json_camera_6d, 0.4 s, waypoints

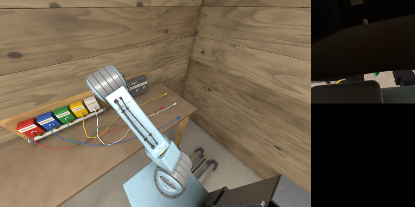R -335 -17 812, -26 40 88, 80 -41 43, 27. Base. Camera 664, 0 -72 -69
{"arm": {"position": [-0.335, -0.017, 0.812], "rotation": [-0.532, -0.819, 0.215, 0.805, -0.411, 0.428], "gripper": 0.027}, "base": [0.000, 0.000, 0.000]}

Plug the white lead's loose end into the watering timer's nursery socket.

{"arm": {"position": [-0.291, -0.030, 0.784], "rotation": [-0.435, -0.863, 0.259, 0.875, -0.336, 0.349], "gripper": 0.027}, "base": [0.000, 0.000, 0.000]}
